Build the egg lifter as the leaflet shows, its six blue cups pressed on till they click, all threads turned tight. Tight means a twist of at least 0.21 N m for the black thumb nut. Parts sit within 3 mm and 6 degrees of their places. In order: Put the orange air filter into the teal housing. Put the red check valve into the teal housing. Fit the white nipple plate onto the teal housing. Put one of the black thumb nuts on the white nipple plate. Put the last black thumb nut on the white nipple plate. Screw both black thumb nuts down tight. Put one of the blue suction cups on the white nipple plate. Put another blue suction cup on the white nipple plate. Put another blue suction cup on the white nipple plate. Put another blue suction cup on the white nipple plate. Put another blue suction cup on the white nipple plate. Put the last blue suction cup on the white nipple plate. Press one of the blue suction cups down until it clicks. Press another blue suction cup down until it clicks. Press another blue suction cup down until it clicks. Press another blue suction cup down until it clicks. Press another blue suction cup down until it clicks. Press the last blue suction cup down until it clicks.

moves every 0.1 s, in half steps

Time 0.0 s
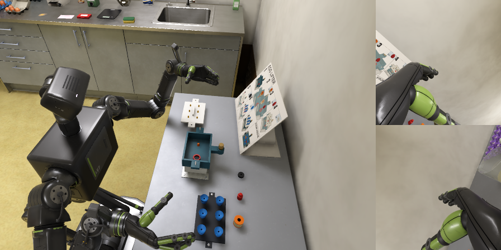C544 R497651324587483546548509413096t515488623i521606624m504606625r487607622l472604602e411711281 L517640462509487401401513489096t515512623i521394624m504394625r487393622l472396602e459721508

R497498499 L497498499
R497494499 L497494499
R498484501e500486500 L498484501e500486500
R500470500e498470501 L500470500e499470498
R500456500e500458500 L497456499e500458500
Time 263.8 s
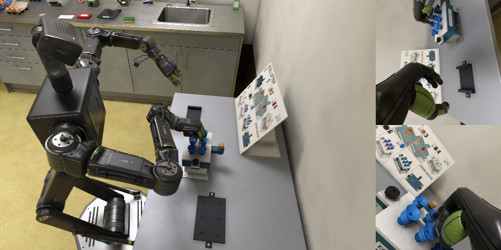C544 R517696431542589485590459512000t521544580i516555626m506543575r490540566l478538560e487663360 L487683521547585525452500588038t516480624i523427625m507426625r490460566l479461559e386644559

R514492497i503481493e503488496
R512482500i503482493e503486498
R506476510i503486493
R502476524i500499500
R502488540i499503501
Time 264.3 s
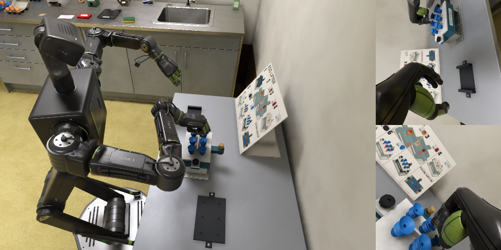C544 R520692434539591484592463513000t521544580i519538620m506543575r490540566l478538560e488659362 L487683522547585525452500588038t516480624i523427625m507426625r490460566l479461559e386644559

R505496545i499506503
R504506537i499505502
R502512524
R500514509
R497514499
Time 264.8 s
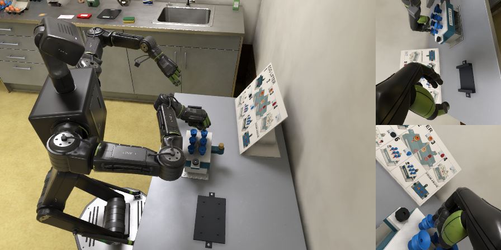C544 R521694443539591483592463513000t521544580i517547624m506543575r490540566l478538560e488661371 L487683522547585525452500588038t516480624i523427625m507426625r490460566l479461559e386644559

R494514497
R491512496e500502500
R491518496
R491524496
R488528495i501495499
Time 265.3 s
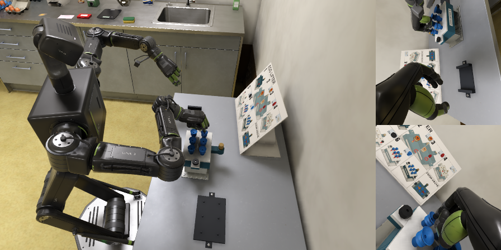C544 R519696444541590484591461512000t521544580i516553626m506543575r490540566l478538560e488662371 L487683522547585525452500588038t516480624i523427625m507426625r490460566l479461559e386645559

R490534494i501494498
R489538492i501493498
R489540492i502489497
R495538491i502485496
R500538491i503481495
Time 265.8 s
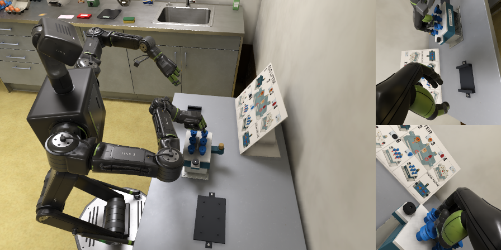C544 R517697444543589485590459512000t521544580i515563628m506543575r490540566l478538560e488663372 L486683522547585525452501588038t516480624i523427625m507426625r490460566l479461559e386645559

Ri503479494
Ri504477494
R502534492i504475493 Lt499506500i500494500m500494500
R508522493i504474492 Lt499518500i500482500m500482500
R512506493i504475492 Lt500529499i500472500m500471500
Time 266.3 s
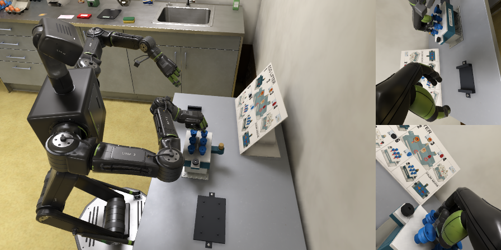C544 R519696443542589485591460512000t521544580i516555626m506543575r490540566l478538560e488663371 L487683521547585525452500588062t515492625i523414626m507414626r490460566l479461559e386645559

R513494495i504477492 Lt500525499i500477500m500475500
R510480494i504478491e503480498 Lt500515498
R503460485i503484492e505472488 Li500496499
R497444470i500498499e504470475 Li500497499
R497448445i499506503e501472449
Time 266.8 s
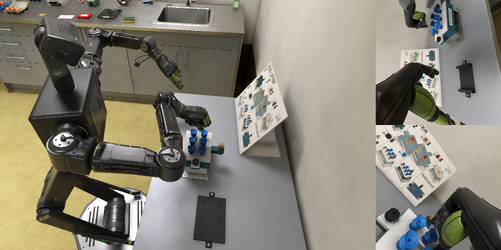C544 R521688439539591484592463513000t521543581i519539621m506543575r490540566l478538560e489657368 L487683522547585525452500588096t515512623i523395624m507394625r490460566l479461559e386645559

R499454420i498510504
R501460408i499504502
R500466406i500502501
R499468409i500502501
R498470410e470480414
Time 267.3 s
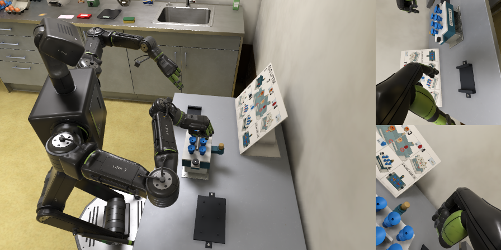C544 R521678414539591484592463513000t521544580i518547624m506543575r490540566l478538560e485653345 L487683521547585525452500588096t515512623i523394624m507394625r490460566l479461559e386644559

R497468408e462478411
R498470410e456486413
R499472420e455488424
R500478434e460492440
R500482452e467490454
